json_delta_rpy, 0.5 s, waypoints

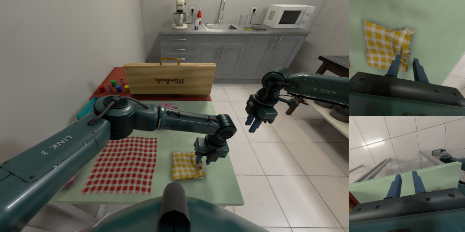R 485 -310 941, 0 0 -100, -100 1 0, 28. L 388 -117 839, 0 15 -99, -1 -99 -15, 32. Base. Head 0 43. Camera 112 0 1347, 73 0 -68, 0 -100 0

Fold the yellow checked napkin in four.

{"right": {"position": {"x": 0.0, "y": 0.1, "z": 0.1}}, "left": {"position": {"x": 0.9, "y": 10.3, "z": 33.0}, "rotation": {"roll": -5.6, "pitch": -0.1, "yaw": 0.0}, "grip": 0.40}}
